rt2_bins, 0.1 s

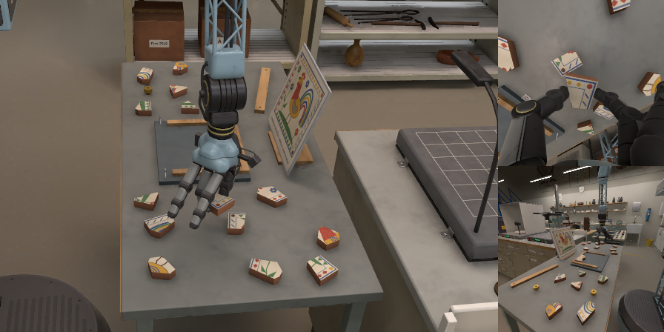R 577 -144 95, -2 -3 -100, -70 -71 4, 42, tips 0 -33 176, 30 126 155, 0 32 179, -30 126 155. Base. Camera 351 -1277 1013, 21 79 -58, 98 -21 7

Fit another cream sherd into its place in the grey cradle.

0 134 149 128 128 128 146 210 128 128 128 128 128 128 128 128 128 128 128 128 128 128 128
